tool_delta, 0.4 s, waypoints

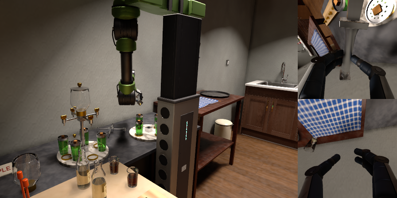R 364 113 1909, -33 87 38, -76 0 -65, 34, tips 0 -26 146, 12 25 147, -12 25 146. L -72 383 1573, 54 74 40, -79 62 -7, 16, tips 0 16 144, 12 -16 146, -12 -17 147. Base. Camera 608, 0 23 97, 100 -2 0

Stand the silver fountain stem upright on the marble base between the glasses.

R500500500500500500501t500500500i500501500m500500501 L542468474526492431486t500471484i500526487m500527487 B501500500
